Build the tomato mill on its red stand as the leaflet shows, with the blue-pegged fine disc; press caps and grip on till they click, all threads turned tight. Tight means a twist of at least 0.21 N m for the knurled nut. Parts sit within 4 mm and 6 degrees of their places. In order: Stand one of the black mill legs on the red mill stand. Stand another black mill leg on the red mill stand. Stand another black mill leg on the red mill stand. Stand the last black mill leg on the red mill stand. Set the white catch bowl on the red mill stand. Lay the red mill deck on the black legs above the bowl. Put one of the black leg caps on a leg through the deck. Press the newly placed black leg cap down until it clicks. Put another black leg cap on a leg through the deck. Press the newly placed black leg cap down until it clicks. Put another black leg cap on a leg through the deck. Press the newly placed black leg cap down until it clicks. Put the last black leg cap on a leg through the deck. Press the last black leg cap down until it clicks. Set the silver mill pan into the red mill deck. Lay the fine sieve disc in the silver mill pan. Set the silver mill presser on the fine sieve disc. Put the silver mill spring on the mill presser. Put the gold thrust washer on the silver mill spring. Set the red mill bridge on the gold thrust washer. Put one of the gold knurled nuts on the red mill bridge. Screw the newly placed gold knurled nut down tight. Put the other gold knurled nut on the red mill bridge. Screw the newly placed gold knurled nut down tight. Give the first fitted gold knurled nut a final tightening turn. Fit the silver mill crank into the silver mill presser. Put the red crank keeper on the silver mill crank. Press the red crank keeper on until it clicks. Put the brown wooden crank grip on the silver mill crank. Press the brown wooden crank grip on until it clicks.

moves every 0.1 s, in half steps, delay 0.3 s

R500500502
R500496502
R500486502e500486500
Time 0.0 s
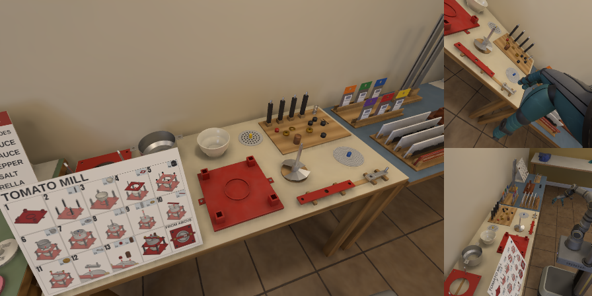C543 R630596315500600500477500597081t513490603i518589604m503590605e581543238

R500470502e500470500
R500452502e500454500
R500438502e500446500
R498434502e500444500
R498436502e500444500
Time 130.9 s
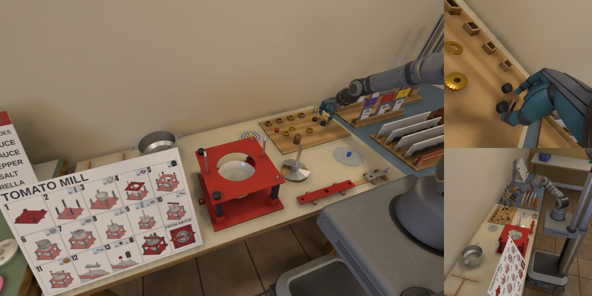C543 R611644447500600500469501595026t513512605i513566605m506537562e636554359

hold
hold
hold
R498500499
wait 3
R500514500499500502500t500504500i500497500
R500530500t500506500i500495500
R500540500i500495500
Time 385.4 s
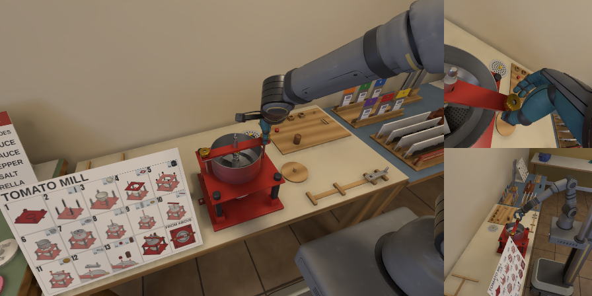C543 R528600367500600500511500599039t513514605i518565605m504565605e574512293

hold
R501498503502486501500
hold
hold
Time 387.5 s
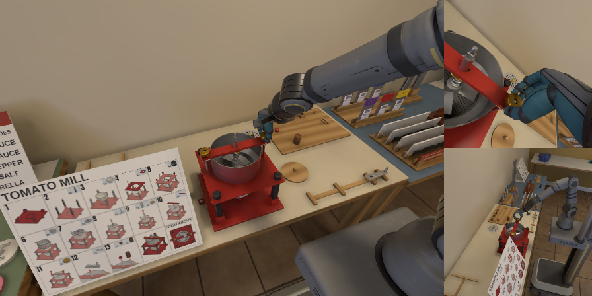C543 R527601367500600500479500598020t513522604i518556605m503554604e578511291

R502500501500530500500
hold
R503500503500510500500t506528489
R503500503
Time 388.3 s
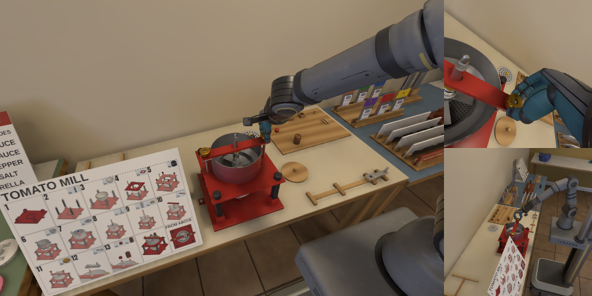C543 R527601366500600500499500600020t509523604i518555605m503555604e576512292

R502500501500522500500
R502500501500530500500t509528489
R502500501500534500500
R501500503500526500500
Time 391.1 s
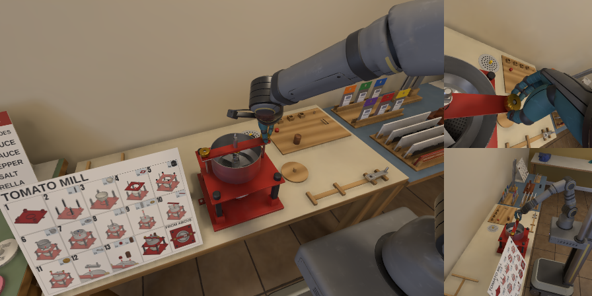C543 R528600366500600500538500593025t506519604i519557605m503557604e570514295

R500478500t502499501i499502501m501502501
R498452499500496500500i500502500
R492426499500486500500t501500500
R487410495498472499500m500501500
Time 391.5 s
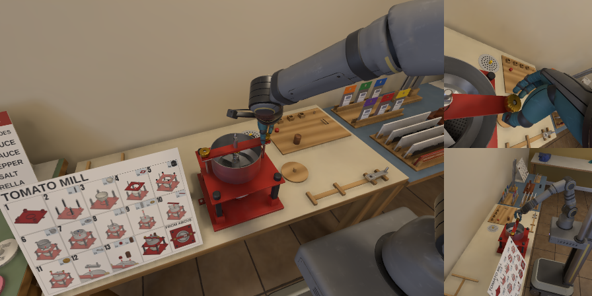C543 R528600366500600500538500593038t512513604i518564606m503564605e570514295

R481420493498460499500
R475438491500452500500
R473460493500450500500
R471474492499448502500
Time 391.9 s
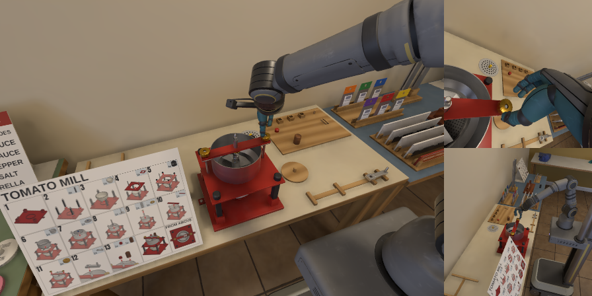C543 R526589366501600500530500595040t513513605i518566605m504565605e575512291

R469482491499446502500
R469488491499446502500
R471490492500446500500
R472492490500446500500
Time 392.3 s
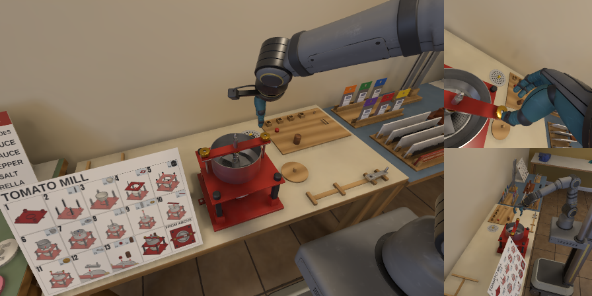C543 R521583365500600500503500600040t513513605i518566605m504566605e579511288

R472492490500446500500
R472492490499446502500
R471492492499448502500
R471492492499448502500
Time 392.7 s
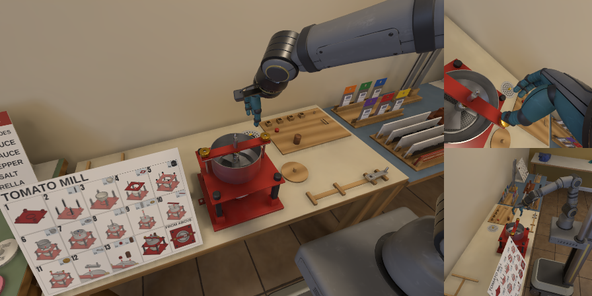C543 R516581363501600500473500596040t513513605i518566605m504566605e581510287

R469492491500446500500
R471494492500446500500
R471494492502446501500
R471496492499446502500
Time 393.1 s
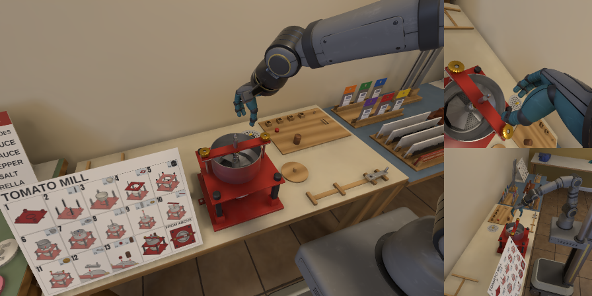C543 R512580361500600500447500585040t513513605i518566605m504566605e581510288

R471496492499446502500
R469496491499446502500
R470498490500446500500
R470498490500446500500
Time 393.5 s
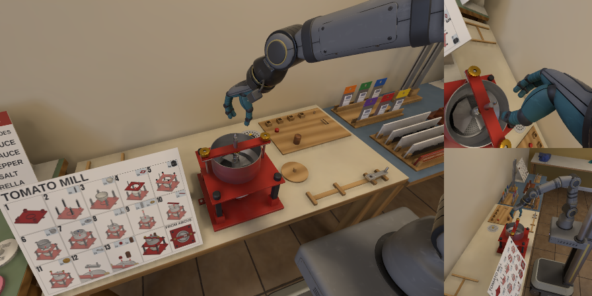C543 R507579360500600500425500566040t513513605i518566605m504566605e579511290

R470500490499446502500
R471502492499446502500
R471508492499446502500
R471512492499446502500
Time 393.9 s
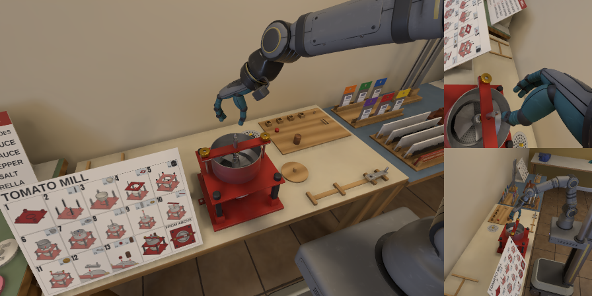C543 R502579358501600500409501541040t513513605i518566605m504566605e577512294

R472514490499446502500
R472518490499446502500
R472522490500446500500
R471526492500446500500
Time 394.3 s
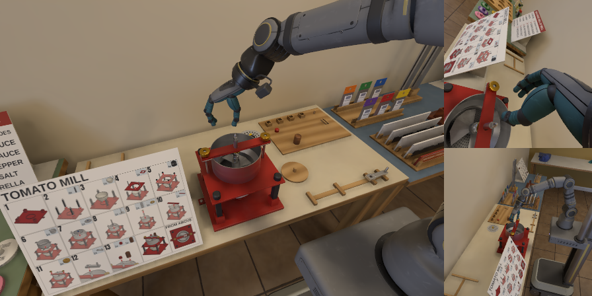C543 R497580357500600500401500513040t513513605i518566605m504566605e573515300

R469528491500446500500
R471530492499446502500
R472532490499446502500
R472534490499448502500
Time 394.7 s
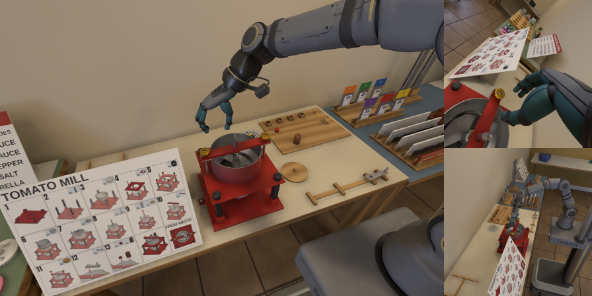C543 R492584355500600500401500484040t513513605i518566605m504566605e568519308

R472534490500450500500
R474532491500454500500
R479528493500462500500
R485520495499472502500
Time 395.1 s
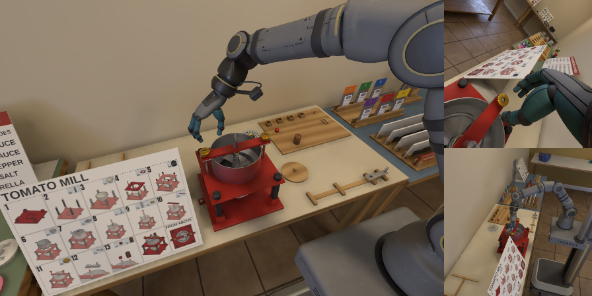C543 R487589354500600499410500456040t513513605i518566605m504566605e563526315

R492512497499482502500
hold
R500502500500496500500
hold
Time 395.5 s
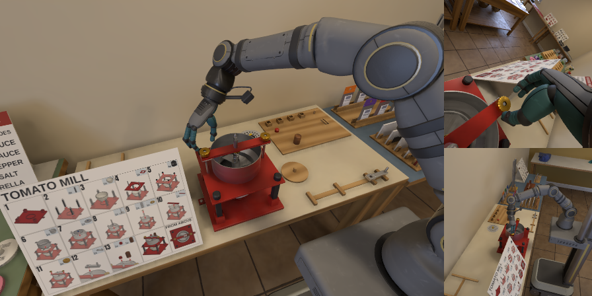C543 R484593353500600499421500438040t513513605i518566605m504566605e558532319

hold
hold
R503512497t500501500i500499500m500499500
R502524494
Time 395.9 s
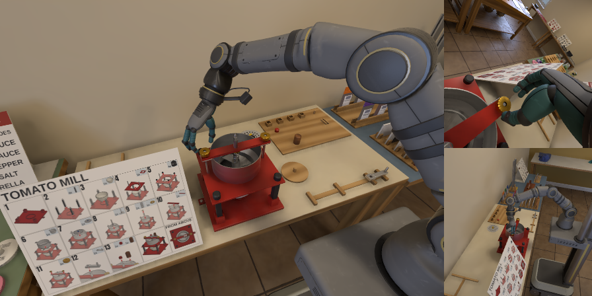C543 R483594353500600499423500436040t513513605i518566605m504566605e558533320

R502532494
R501532496502500501500
R503524499
R502516501
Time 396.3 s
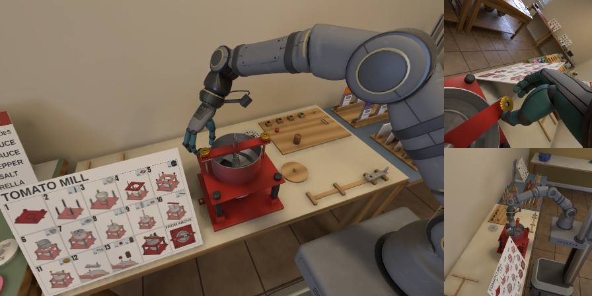C543 R483597352500600499423500436039t513514605i518565605m504565605e558533320

hold
hold
hold
hold
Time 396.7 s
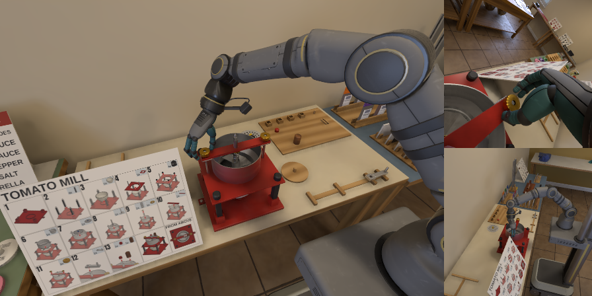C543 R483600352500600500423500436038t513514605i518565605m504565605e558533320

Rt500506500i500494500m500494500
R502500501t500511500i500489500m500489500
Rt500512500i500488500m500488500
Rt500506500i500494500m500497500
Rt500507498i499498499m500501499
R500500500500504500500t502518493i499492496m500498497
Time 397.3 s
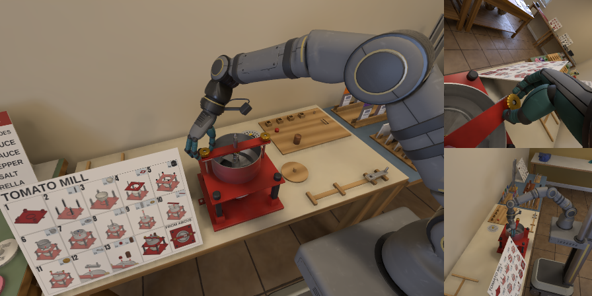C543 R483600352500600500423500436026t513519605i518558605m504557606e558533320

R500500500500522500500t503528488i499484493m500493496
R500500500500542500500t503526490e512468472
R500498500500558500500t503527490i499481494m500491498
R500498500500562500500
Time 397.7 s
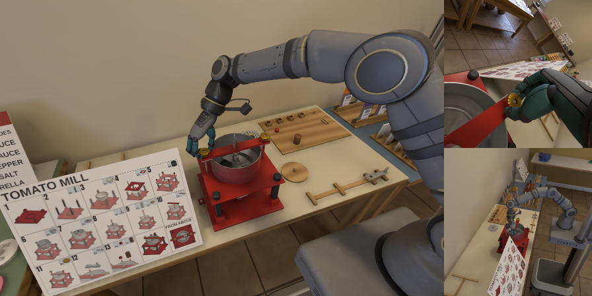C543 R483601352500600500421500438021t513523604i518557605m503555604e558533320

R501498503500548500500
Rt506528489m501493497
hold
hold
